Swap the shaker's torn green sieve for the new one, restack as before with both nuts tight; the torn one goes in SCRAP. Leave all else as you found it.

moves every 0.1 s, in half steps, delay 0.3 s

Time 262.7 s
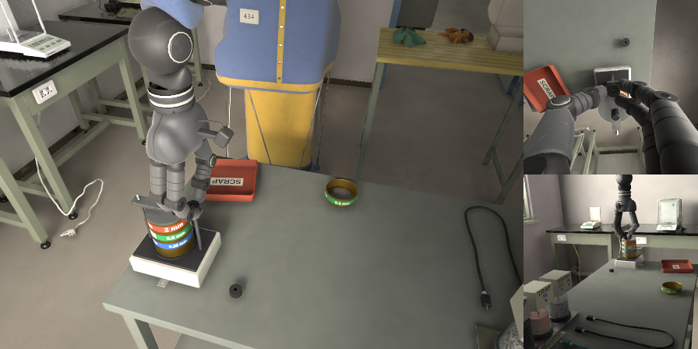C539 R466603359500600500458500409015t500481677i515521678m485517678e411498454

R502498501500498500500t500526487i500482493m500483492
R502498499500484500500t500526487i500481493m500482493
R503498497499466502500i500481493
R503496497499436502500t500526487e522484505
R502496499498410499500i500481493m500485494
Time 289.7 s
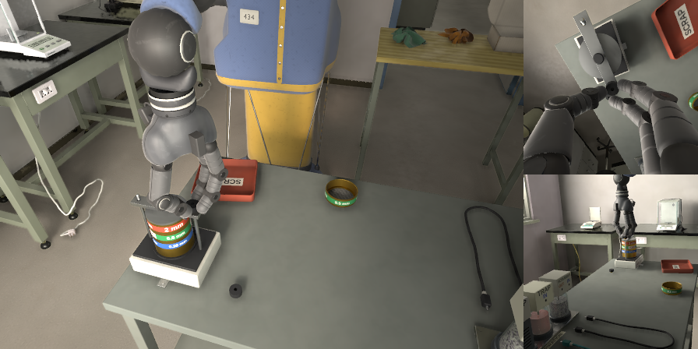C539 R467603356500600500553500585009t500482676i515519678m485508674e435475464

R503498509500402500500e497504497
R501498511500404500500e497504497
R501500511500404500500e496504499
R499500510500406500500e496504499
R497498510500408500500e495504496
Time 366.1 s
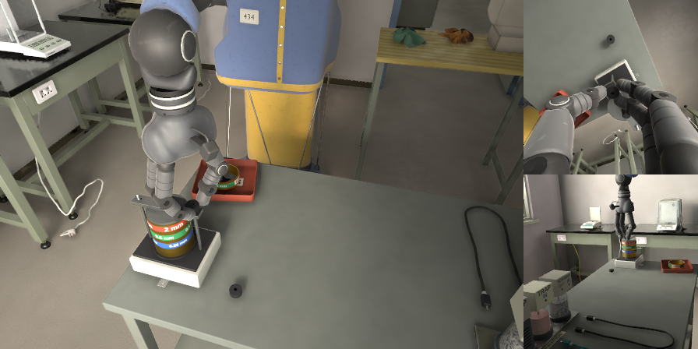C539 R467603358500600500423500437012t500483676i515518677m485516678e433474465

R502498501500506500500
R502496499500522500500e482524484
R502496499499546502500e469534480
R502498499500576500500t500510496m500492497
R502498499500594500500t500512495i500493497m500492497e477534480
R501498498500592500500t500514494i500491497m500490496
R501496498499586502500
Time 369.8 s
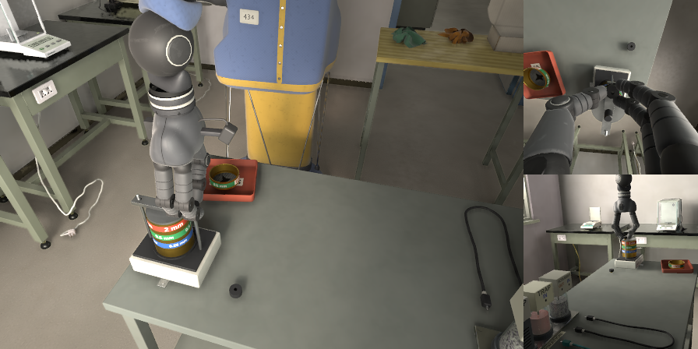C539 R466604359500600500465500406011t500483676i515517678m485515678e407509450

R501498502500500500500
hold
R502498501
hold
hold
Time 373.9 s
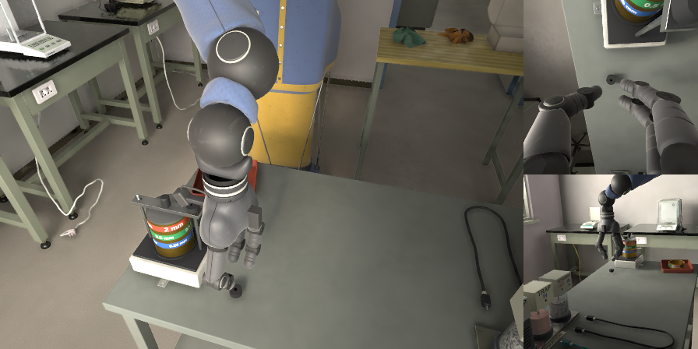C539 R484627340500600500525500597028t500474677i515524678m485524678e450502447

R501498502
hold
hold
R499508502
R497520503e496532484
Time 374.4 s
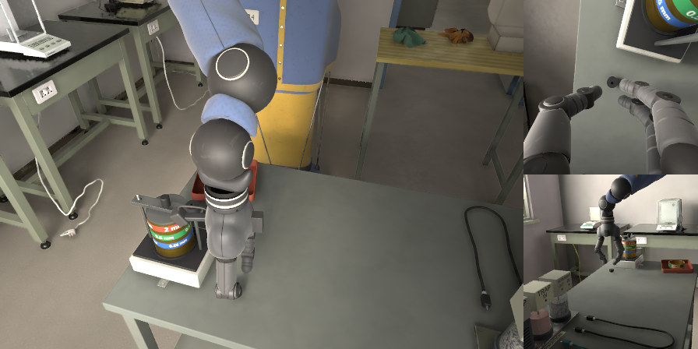C539 R484630340500600500511500599028t500474677i515524678m485524678e449504447

R497532503e489542482
R498538501t500505500i500496500m500496500e489548480
R499532502i500495500m500495500e495544482
R501520502t500505500e498536485
R501506502t500505500i500495500m500495500
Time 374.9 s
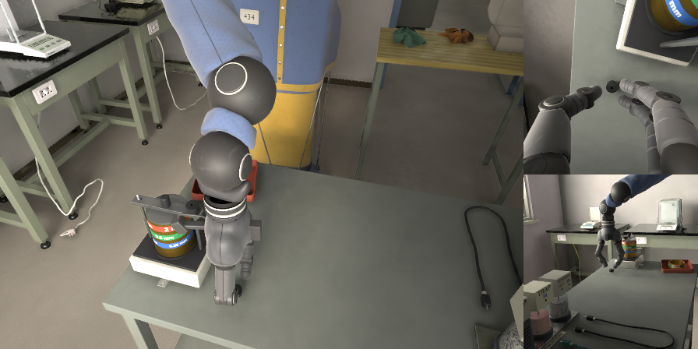C539 R483637340500600500511500599026t500475677i515524678m485524678e446510444

Rt500505500i500495500m500495500
R502498501t500505500i500495500m500495500
Rt500502500i500499500m500499500
Rt500506497i500496498m500496498
Rt500511495i500493497m500492497
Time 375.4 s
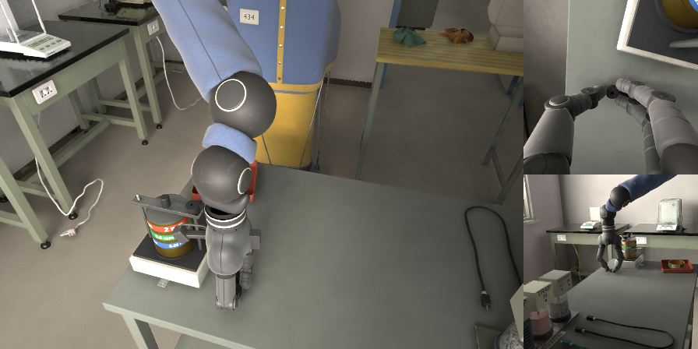C539 R483640340500600500512500599014t500481677i515517678m485518679e445513443

Rt500514494i500490496m500489496
hold
R501494502i500490496m500489496
R501484502499498502500e503510497
R502466501499494502500e501510496
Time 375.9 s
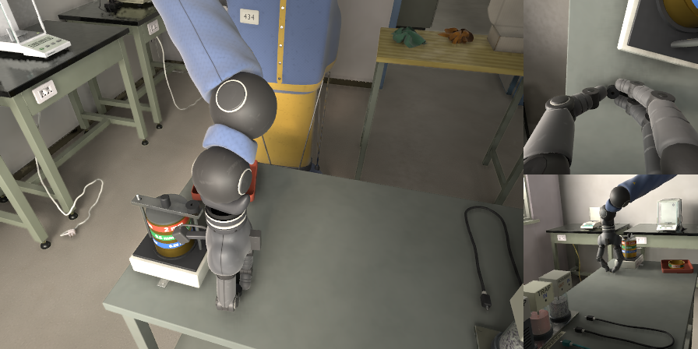C539 R483640340500600500512500599011t500483676i515517678m485517678e445513443

R504440501500478500500e502496501
R506416500502458501500e510482509
R508396500502436501500e528460517
R509386499500420500500
R501384502500414500500
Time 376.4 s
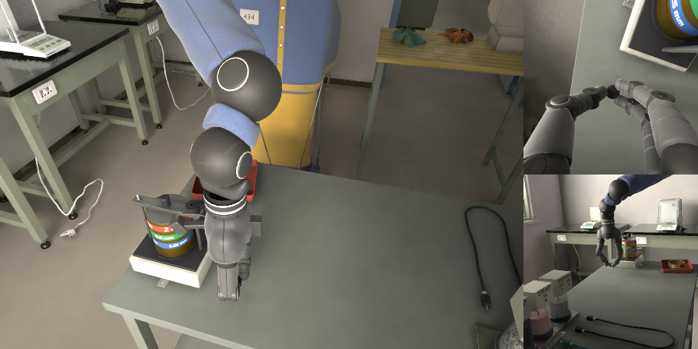C539 R484628340500600500494500600011t500483676i515516678m485517678e444509444

R489390509499414502500
R473410519500414500500
R455436530502414501500e478448531
R433466540502414501500e448458528
R420488549500414500500e430458529
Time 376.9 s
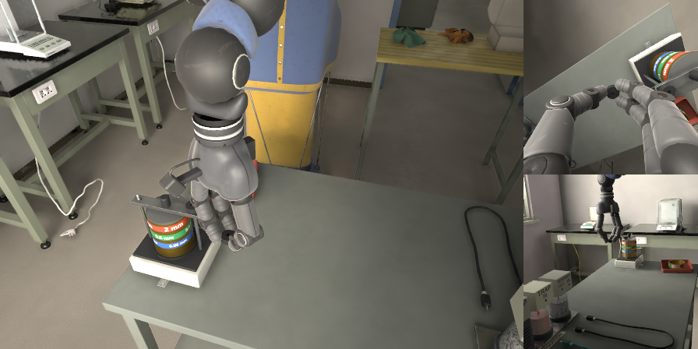C539 R482599341500600499424500565011t500483676i515516678m485517678e450487455

R409496558501414498500e419460532
R406496561502414501500e417466533
R407498559500414500500e419474532
R415500553500416500500e424482529
R430504545502430501500e437492520
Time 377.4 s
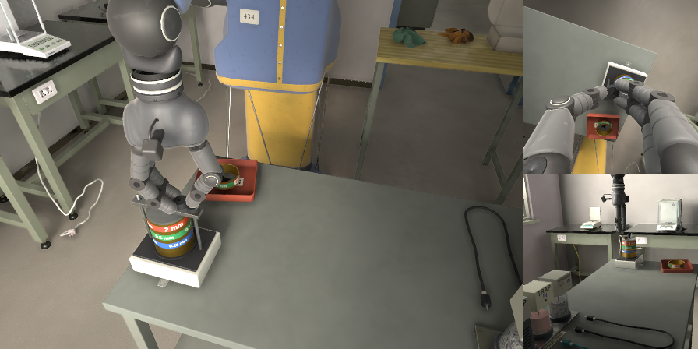C539 R459595355500600499401500488011t500483676i515516678m485517678e430473466

R450506535502448501500e455498511
R471512520502470501500e475508501
R489514509e490514493
R499510504501498502500e501512490
hold
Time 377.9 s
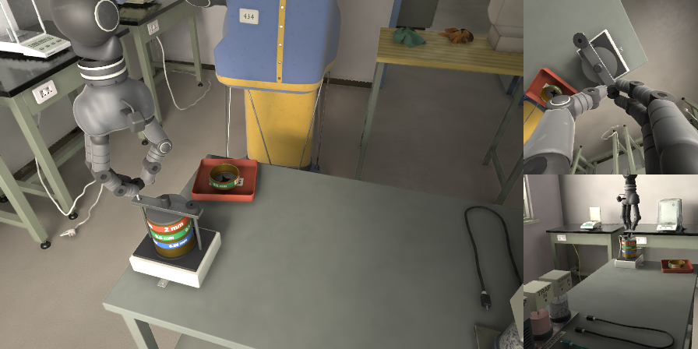C539 R441597365500600500423500436011t500483676i515516678m485517678e413469473

R504496501
hold
hold
hold
R504500501
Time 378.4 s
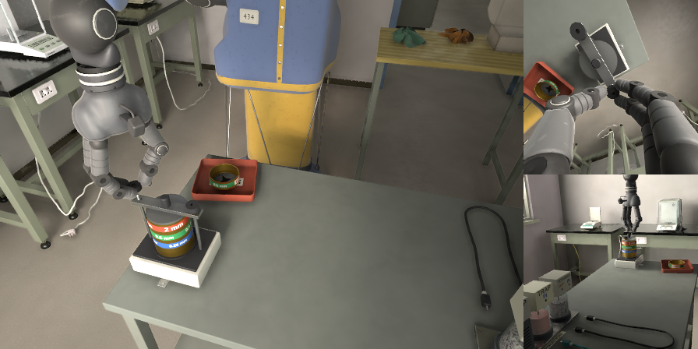C539 R441599366500600500424500435011t500483676i515516678m485517678e413470472

R506504502e488516490
R506506502e483522488
R502508501e485522489
R501506502
R501506502500500500500
R504508501
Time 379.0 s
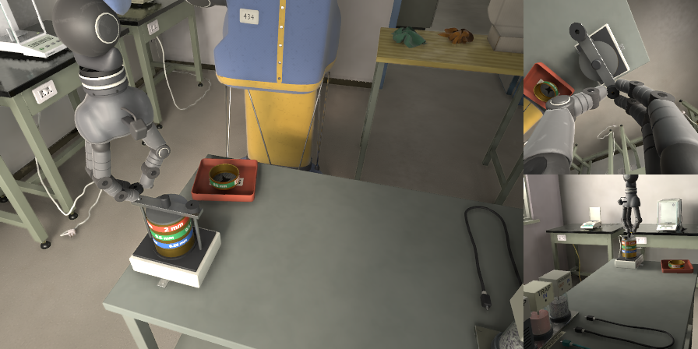C539 R441600366500600500424500435011t500483676i515516678m485517678e411472471

R504510501
R502506501
hold
R504498501
hold
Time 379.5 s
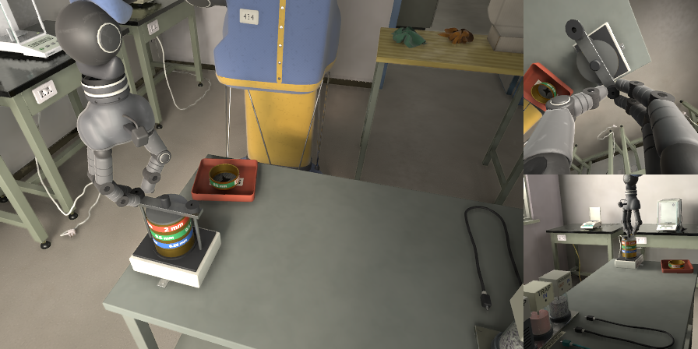C539 R441603366500600500424500435011t500483676i515516677m485517678e410474470

hold
R502498501500516500500t500513495i500490497m500488496
R502498501500536500500e473528485
R502498499500566500500
R502500499500592500500
R502498499500604500500
R502498499500608500500
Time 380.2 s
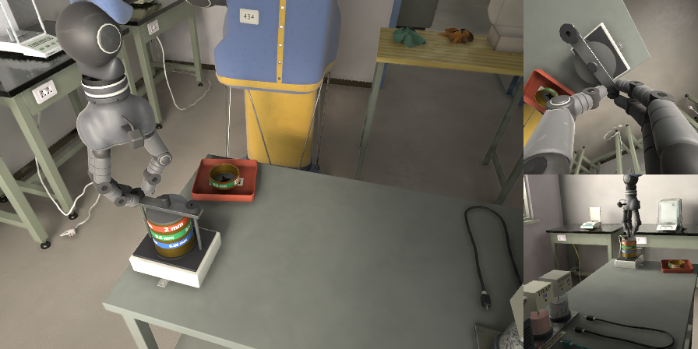C539 R441603366500600500413500451011t500483676i515516678m485517678e405478468

R502498499500606500500
R502500499500606500500
R502498499500604500500
R500498500500602500500
R500500500500600500500e486536485
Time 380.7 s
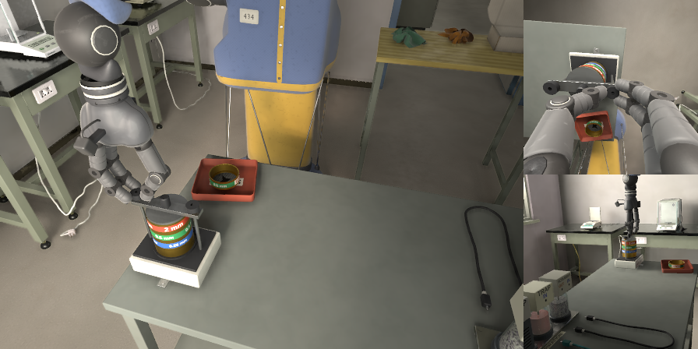C539 R441603365500600500411500546011t500483676i515516678m485516678e396488465

R500498500500600500500
R502498501500602500500
R502500501500602500500
R501500502500598500500e490534486
R501498502500596500500
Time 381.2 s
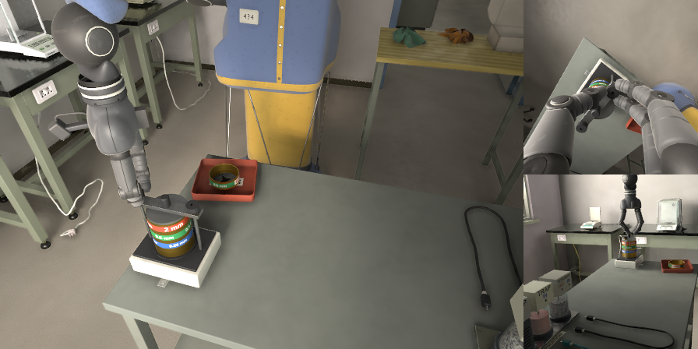C539 R440603365500600500489500599011t500483676i515516678m485516678e390497462

R501500502500596500500
R501500502501598498500e493528488
R501498502500596500500
R503498503500594500500
R503500503500592500500e495526490
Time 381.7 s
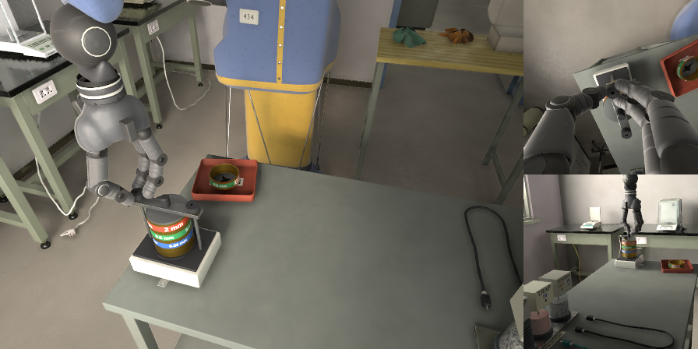C539 R440603365500600500574500567011t500483676i515516678m485516678e386504460

R504500501502592501500e502514494
R504498501502592501500e506506495
R506500502500592500500e503506497
R506500502500592500500e501506498
R504498501500592500500e501506496
